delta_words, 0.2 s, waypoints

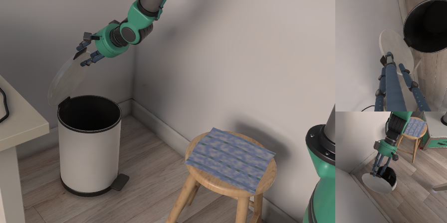R -214 675 1283, -59 64 49, 66 74 -16, 51. Camera 1264, 7 57 82, 99 -12 0

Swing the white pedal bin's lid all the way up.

R right 41 down 19 near 15 tipnear 4 ccw 1 tipleft 5 close 1
